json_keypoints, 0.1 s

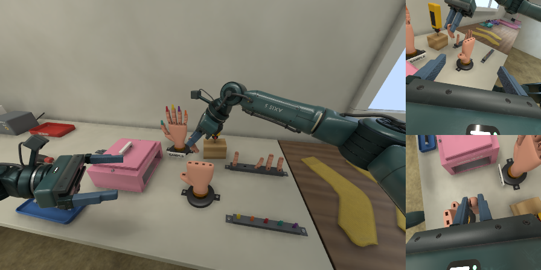R 549 33 185, 10 59 -80, 98 -18 -1, 19. L 381 209 199, 31 -93 -22, -95 -31 0, 110. Base. Camera 119 -1 475, 85 -1 -53, -1 -100 0
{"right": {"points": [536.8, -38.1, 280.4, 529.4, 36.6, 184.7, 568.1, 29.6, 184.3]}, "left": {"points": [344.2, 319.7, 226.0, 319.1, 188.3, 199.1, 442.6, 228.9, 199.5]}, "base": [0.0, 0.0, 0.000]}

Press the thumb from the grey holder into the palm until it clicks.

{"right": {"points": [505.0, -4.2, 272.7, 507.7, 69.5, 177.5, 527.3, 66.0, 177.4]}, "left": {"points": [344.1, 319.8, 225.9, 319.0, 188.3, 199.1, 442.5, 228.9, 199.4]}}
